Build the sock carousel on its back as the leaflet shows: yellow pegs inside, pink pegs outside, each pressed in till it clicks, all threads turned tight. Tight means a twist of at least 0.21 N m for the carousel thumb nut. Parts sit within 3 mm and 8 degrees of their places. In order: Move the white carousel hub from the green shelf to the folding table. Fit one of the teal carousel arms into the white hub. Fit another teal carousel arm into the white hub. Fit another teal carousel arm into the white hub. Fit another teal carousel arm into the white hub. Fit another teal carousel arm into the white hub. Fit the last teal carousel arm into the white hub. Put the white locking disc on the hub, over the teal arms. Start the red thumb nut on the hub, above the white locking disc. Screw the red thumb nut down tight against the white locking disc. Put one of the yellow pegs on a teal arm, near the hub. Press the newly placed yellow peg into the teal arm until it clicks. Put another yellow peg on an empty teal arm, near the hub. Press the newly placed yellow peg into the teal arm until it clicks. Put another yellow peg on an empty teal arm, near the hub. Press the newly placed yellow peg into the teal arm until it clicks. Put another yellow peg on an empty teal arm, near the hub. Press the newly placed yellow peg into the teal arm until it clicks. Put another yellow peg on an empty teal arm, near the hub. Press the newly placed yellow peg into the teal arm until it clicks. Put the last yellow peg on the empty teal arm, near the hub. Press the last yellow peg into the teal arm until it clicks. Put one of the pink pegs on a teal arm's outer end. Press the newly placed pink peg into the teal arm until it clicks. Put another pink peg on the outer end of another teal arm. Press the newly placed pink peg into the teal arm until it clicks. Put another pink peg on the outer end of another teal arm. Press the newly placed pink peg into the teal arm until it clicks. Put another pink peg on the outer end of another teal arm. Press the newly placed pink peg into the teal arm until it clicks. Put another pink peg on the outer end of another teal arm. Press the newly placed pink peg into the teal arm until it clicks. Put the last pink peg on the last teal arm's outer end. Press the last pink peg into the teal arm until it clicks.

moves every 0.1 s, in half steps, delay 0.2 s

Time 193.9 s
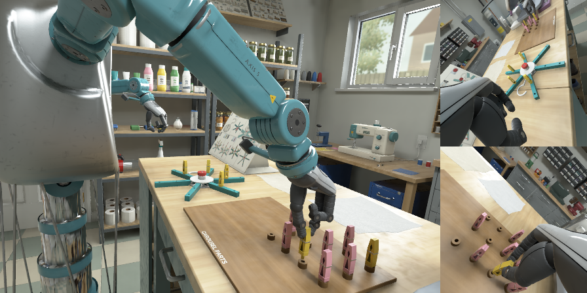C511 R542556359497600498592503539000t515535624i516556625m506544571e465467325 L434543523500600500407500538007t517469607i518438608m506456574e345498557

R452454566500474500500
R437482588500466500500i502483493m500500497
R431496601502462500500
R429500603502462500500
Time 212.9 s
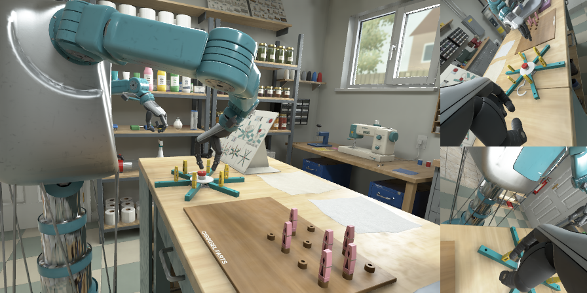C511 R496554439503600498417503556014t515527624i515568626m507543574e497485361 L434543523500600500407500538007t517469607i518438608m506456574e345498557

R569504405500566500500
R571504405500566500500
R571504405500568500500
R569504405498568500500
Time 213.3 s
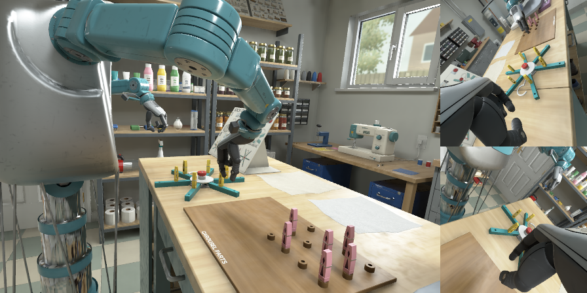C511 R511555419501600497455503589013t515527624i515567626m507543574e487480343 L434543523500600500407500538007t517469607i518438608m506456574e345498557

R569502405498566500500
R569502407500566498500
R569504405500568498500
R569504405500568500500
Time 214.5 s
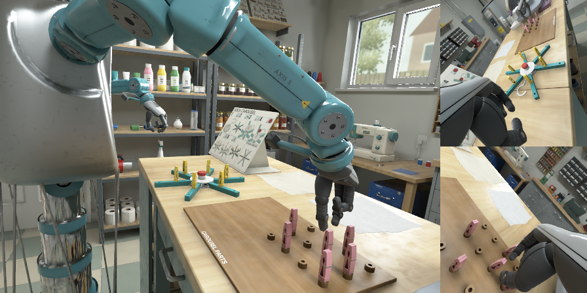C511 R557557357497600499587503549013t515527624i515567626m507543574e477474333 L434543523500600500407500538007t517469607i518438608m506456574e345498557

R502502500
hold
hold
hold
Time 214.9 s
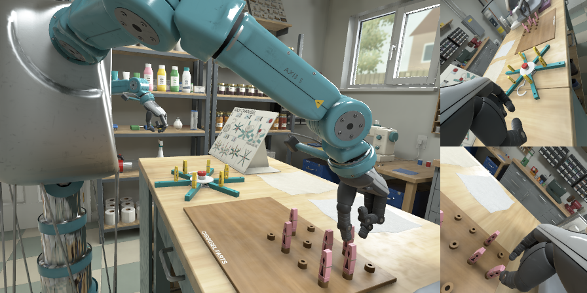C511 R560557353497600499592503539013t515527624i515567626m507543574e478474333 L434543523500600500407500538007t517469607i518438608m506456574e345498557

hold
R500506502
R500516500
R500530500
R500536500
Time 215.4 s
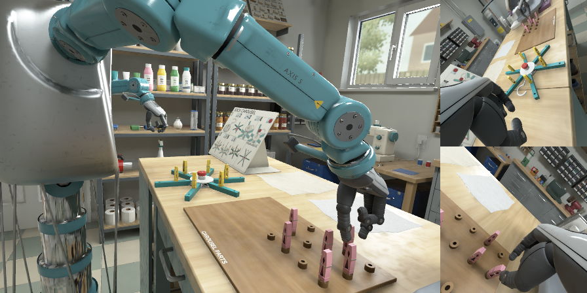C511 R560558353497600498592503539013t515527624i515567626m507543574e478475334 L434543523500600500407500538007t517469607i518438608m506456574e345498557

R500524500
hold
hold
hold
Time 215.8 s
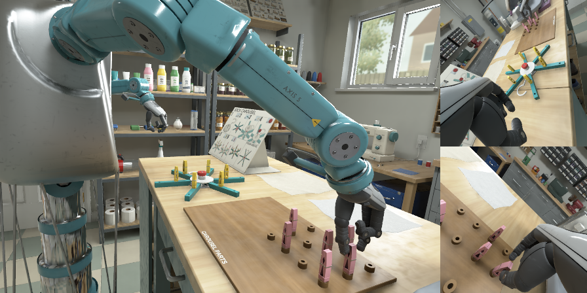C511 R560563353497600498592503539013t515527624i515567626m507543574e480477335 L434543523500600500407500538007t517469607i518438608m506456574e345498557

R500500502500498502500t500503501i501493500
hold
Rt500504500i501493499
Rt500505500i501493500
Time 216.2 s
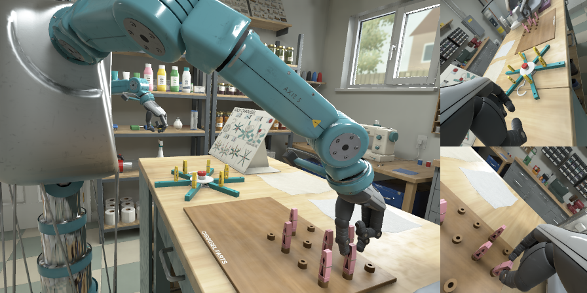C511 R560564353496600498592504540009t515529625i516562626m507543574e480477335 L434543523500600500407500538007t517469607i518438608m506456574e345498557

Rt499506500
Ri500495500
Rt500503499i500496499
Rt501509497i501490496m500500498
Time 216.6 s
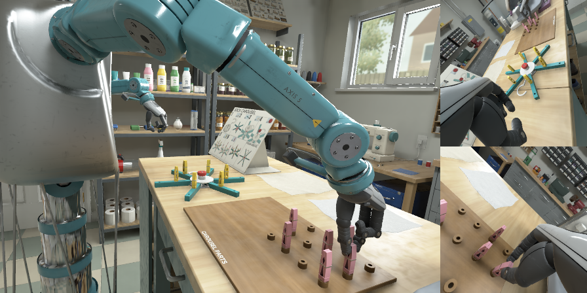C511 R560563353496600498592504540002t515533625i516557626m507543574e480477335 L434543523500600500407500538007t517469607i518438608m506456574e345498557

R500492500500502500500t502515494i503484493m500500497
R500480500t502518494i503483493m500500497
R500450500i503483493m500500497
R496424502500498500500m500500497
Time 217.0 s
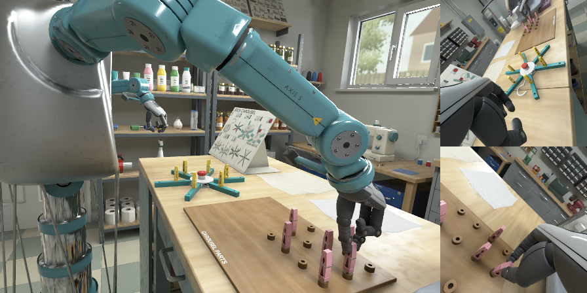C511 R560562353496600499592504539001t515533624i516555625m507543571e479476335 L434543523500600500407500538007t517469607i518438608m506456574e345498557

R484416514500486500500m500500497
R470424532500474500500m500500497
R450452554502456498500
R435480570502442498500m500500497
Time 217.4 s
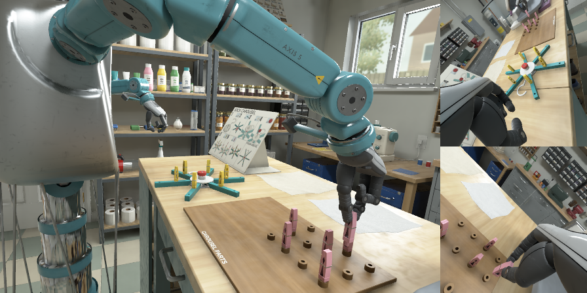C511 R557545357497600498588504548000t515534624i516555625m507543568e473470330 L434543523500600500407500538007t517469607i518438608m506456574e345498557

R427496579502436500500
R425500581502434500500t503517494m500500497
R425500581502434500500
R425502581502434502500
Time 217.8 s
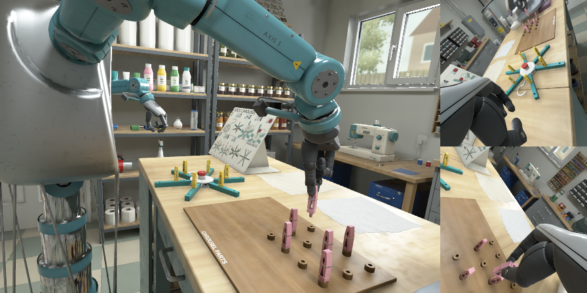C511 R542542372500600498558502581001t515534624i516555625m507544565e469467327 L434543523500600500407500538007t517469607i518438608m506456574e345498557

R425502583504434502500m500501499
R425502583504432502500
R427502581502434502500
R427500581502434502500
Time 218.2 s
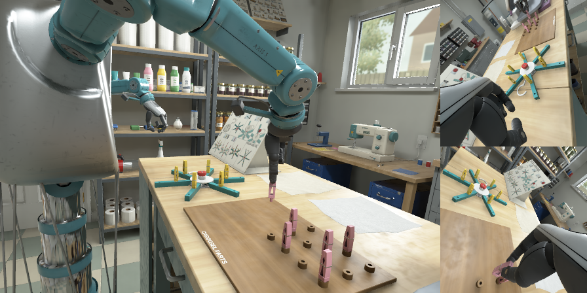C511 R525542390500600499513501599001t515534624i516555625m507544563e471469328 L434543523500600500407500538007t517469607i518438608m506456574e345498557

R427500581502434502500
R427500581502434502500
R427500581502436502500
R427500581502436502500
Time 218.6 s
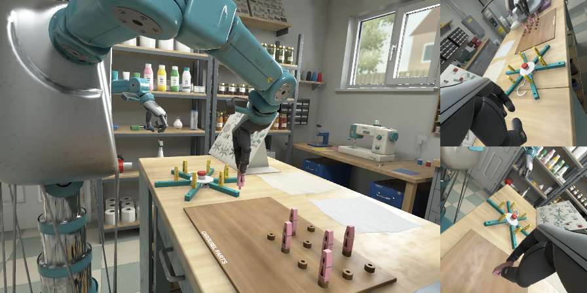C511 R509542407500600500464500593001t515534624i516555625m507545563e478473334 L434543523500600500407500538007t517469607i518438608m506456574e345498557

R427500579502436502500
R427500579502436502500e557532572
R427502581502436502500e557530582
R429504579502436502500e555532596
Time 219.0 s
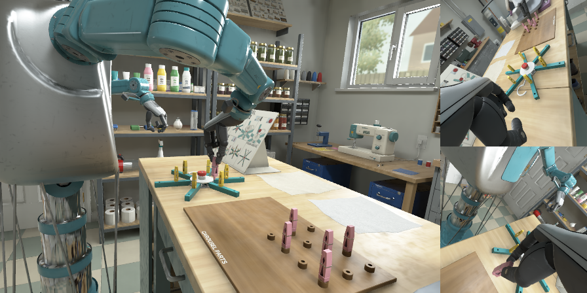C511 R493542424499600501425498566001t515534624i516555625m507545563e489481346 L434543523500600500407500538007t517469607i518438608m506456574e345498557

R436518566500444502500
R450532552500458502500
R470546530502476502500
R488554512
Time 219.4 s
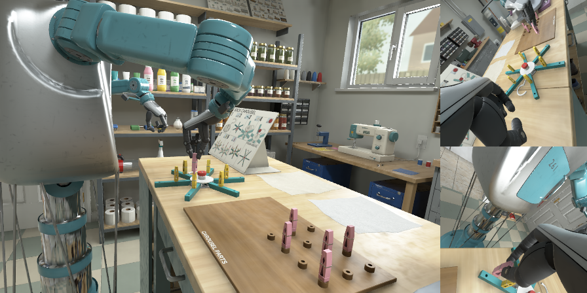C511 R480546438497600501405497530001t515534624i516555625m507545563e499488365 L434543523500600500407500538007t517469607i518438608m506456574e345498557

R498556502500498500500
R500552500
R500532500
hold
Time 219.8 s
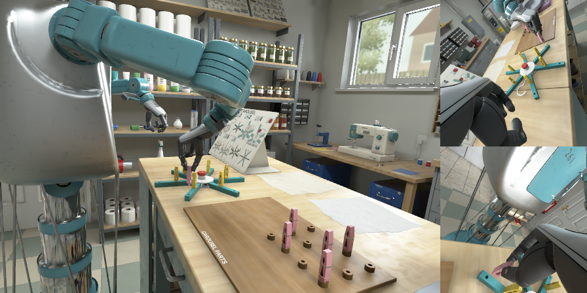C511 R478558440497600501403497525001t515534624i516555625m507545563e499493369 L434543523500600500407500538007t517469607i518438608m506456574e345498557

hold
hold
hold
R498506498500500496500
R498512498500502494500
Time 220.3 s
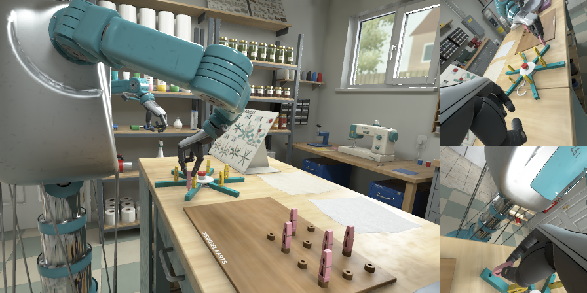C511 R478559440497600501403497525001t515534624i516555625m507545563e498494369 L434543523500600500407500538007t517469607i518438608m506456574e345498557

R498514498
R498512500
R500512500
R500514500
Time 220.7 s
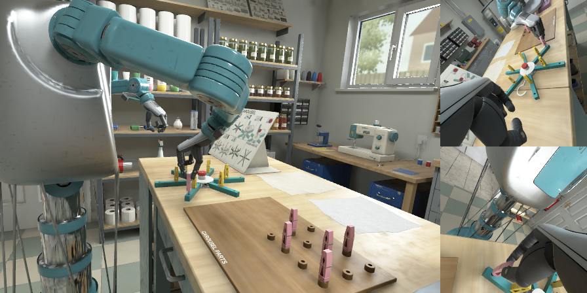C511 R478562440499600501404499526001t515534624i516555625m507545563e498495369 L434543523500600500407500538007t517469607i518438608m506456574e345498557

R500516500
R500516500
R500514500
hold
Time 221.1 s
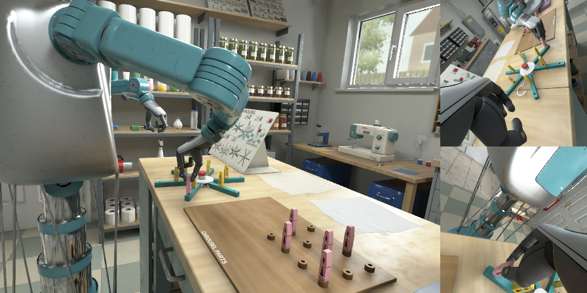C511 R478563440499600501404499526001t515534624i516555625m507545563e498495369 L434543523500600500407500538007t517469607i518438608m506456574e345498557

hold
R502506496498498500500t502513496i502487495
R502502498t501504499i501496499
Rt500499500i500501500
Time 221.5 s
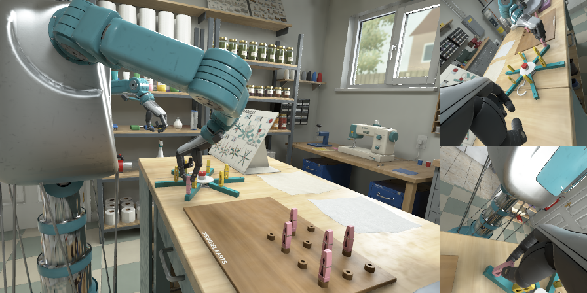C511 R478564440500600501403499526001t515534624i516555625m507545563e498495370 L434543523500600500407500538007t517469607i518438608m506456574e345498557

Rt500499500i500501500
Rt500498500i500502500
R500500498500502498500t500498500i500502500
R502484500498502496500t500494500i499507500m500500502e504484498
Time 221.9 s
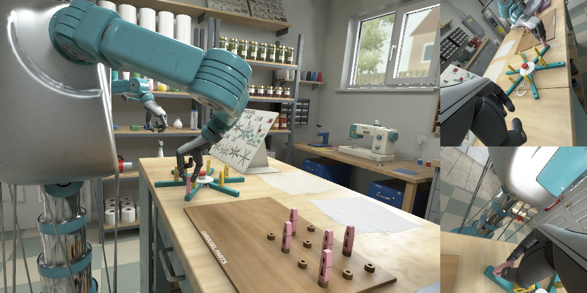C511 R478564440499600500403499525004t515532624i516557626m507545563e498496370 L434543523500600500407500538007t517469607i518438608m506456574e345498557

R504468500498500494500t500494500i499509500m500499505
R510468498498500494500t500496500i499507500m500499504
R514476496t500499500m500499507
R518488496500500500500t500501500
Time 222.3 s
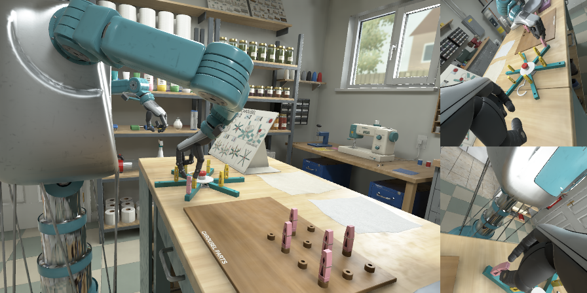C511 R479559440503600499404504526013t515526624i515565626m507544567e499492369 L434543523500600500407500538007t517469607i518438608m506456574e345498557

R520500496m499500505
R512508496
R504512498m500500502
R500514500
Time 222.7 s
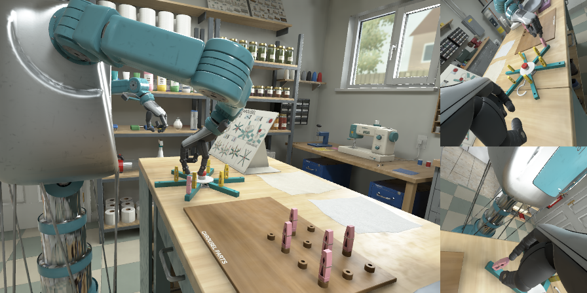C511 R482558439503600499404504526013t515527624i515567626m506543573e499492369 L434543523500600500407500538007t517469607i518438608m506456574e345498557

R500516500
R502522500
R502524498
R502518498i499503500
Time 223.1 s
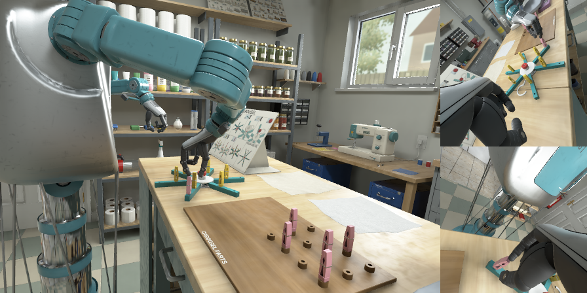C511 R482560439503600499403503526011t515527624i515564625m507543574e499493369 L434543523500600500407500538007t517469607i518438608m506456574e345498557

Ri499504501
Ri499505501
Ri499506502
R504514498i499507502
R504504498
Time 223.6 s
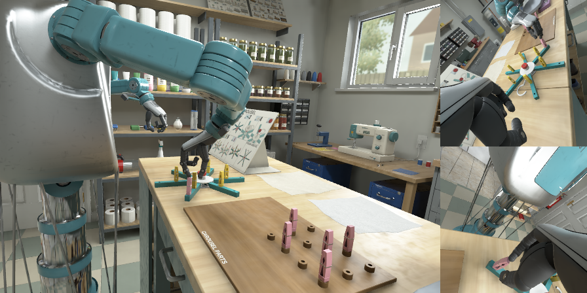C511 R482560439502600500403502526011t515527624i515563624m507543574e499493369 L434543523500600500407500538007t517469607i518438608m506456574e345498557

R506492494498504498500i499507502
R520476476500524498500
R534466456500546498500i500501500
R544476442500560500500i500497499
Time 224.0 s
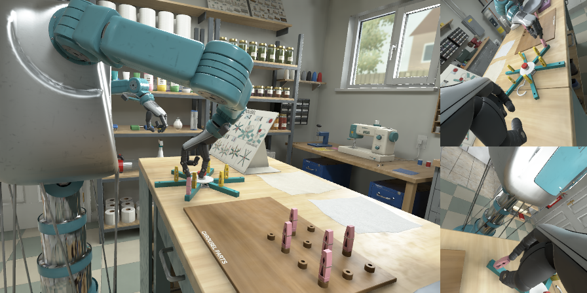C511 R483559438503600499404503529014t515527624i515570626m507543574e498491365 L434543523500600500407500538007t517469607i518438608m506456574e345498557

R550494438500566500500
R552502438500566500500i500497499
R550502438500566500500
R550502436500566500500
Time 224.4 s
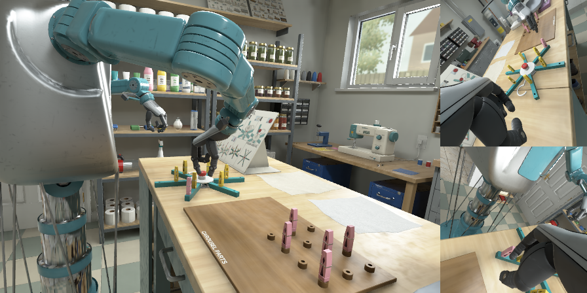C511 R493555425503600497427504568013t515527624i515568625m507543574e490483347 L434543523500600500407500538007t517469607i518438608m506456574e345498557

R550502436500566500500
R552504438500566500500
R550504438500566500500
R550502438500566498500
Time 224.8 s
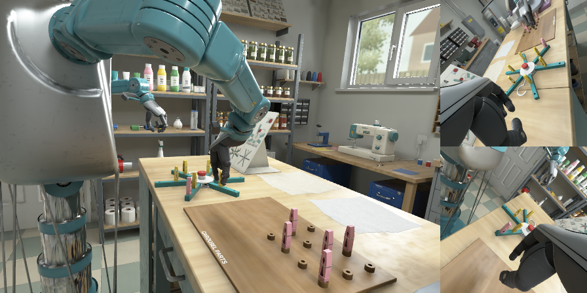C511 R504555412501600496468504595013t515527624i515566625m507543574e480476335 L434543523500600500407500538007t517469607i518438608m506456574e345498557

R550502436500566498500
R550504436500566500500e468480476
R550504438500566500500e470484480
R552502438500566500500
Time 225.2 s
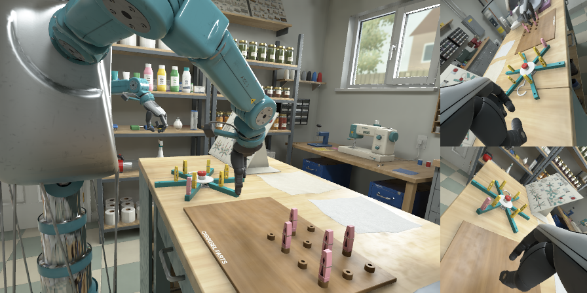C511 R515556398499600496518504598013t515527624i515566625m507543574e472470329 L434543523500600500407500538007t517469607i518438608m506456574e345498557

R552502438500566500500
R552502438500568498500
R550502438500568498500
R550502436500566500500
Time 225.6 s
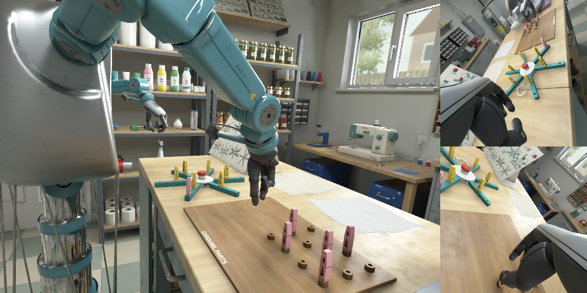C511 R526556385497600498563504578013t515527624i515566625m507543574e469466327 L434543523500600500407500538007t517469607i518438608m506456574e345499557

R548502440500562500500
R530502464500540500500
R512500488
hold
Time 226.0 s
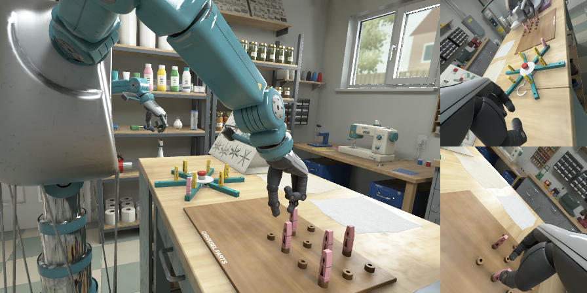C511 R536557372497600499591503542013t515527624i515566625m507543574e468466327 L434543523500600500407500538007t517469607i518438608m506456574e345499557

hold
R500508502
R500518502498500500500
R500530500
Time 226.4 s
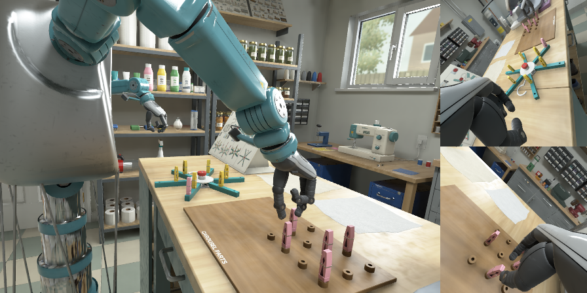C511 R537557371497600499592503539013t515527624i515566625m507543574e469466327 L434543523500600500407500538007t517469607i518438608m506456574e345499557

R500534500
R498524500
R500508500
hold
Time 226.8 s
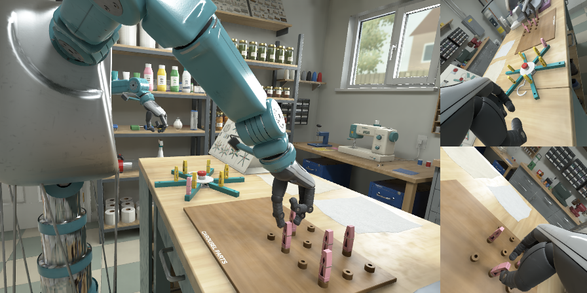C511 R536563372497600498592504539013t515527624i515566625m507543574e471469328 L434543523500600500407500538007t517469607i518438608m506456574e345499557

R500500500
Rt500502500i500499500
Rt500504500i500496500
Rt500504500
Rt500504500i500496500
Rt500504500i500496500
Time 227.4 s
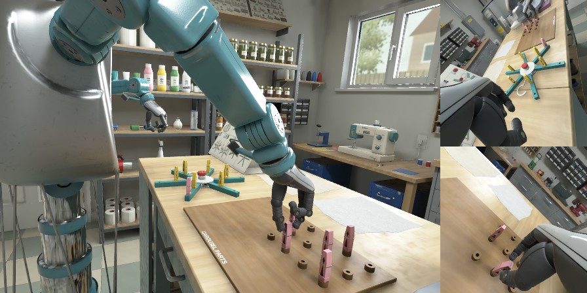C511 R536563371497600498592504539009t515530624i515565625m507543574e471469328 L434543523500600500407500538007t517469607i518438608m506456574e345499557

Rt500504500i500496500
Rt500504500i501496500
Rt500504500i501496500
Rt500501500i500499500
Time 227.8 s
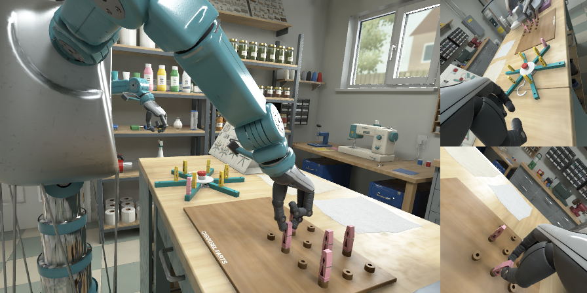C511 R536563371497600498592504539003t515534624i516560625m507543574e471469328 L434543523500600500407500538007t517469607i518438608m506456574e345499557

R500492500t501506498i501494498m500500499
R500478500t501513495i502488495m500500497
R500448500t502516494i503484494
R498420504m500500497e470474484
